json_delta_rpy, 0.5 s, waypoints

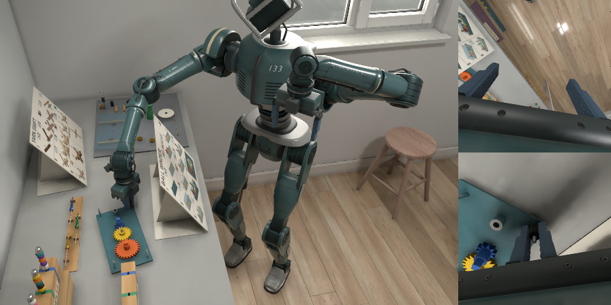R 571 -254 810, 1 -1 -100, -98 -20 -1, 14. L 358 260 1247, 0 0 -100, -4 100 0, 110. Base. Camera 1254 650 1932, -64 -44 -63, -57 82 2

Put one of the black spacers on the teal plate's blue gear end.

{"right": {"position": {"x": -0.1, "y": 0.0, "z": -0.8}, "rotation": {"roll": -0.1, "pitch": -0.2, "yaw": 0.1}, "grip": 0.23}, "left": {"position": {"x": 0.1, "y": 0.0, "z": 0.0}}, "base": {"forward": 0.3, "left": 0.4, "turn_left": 0.0}}
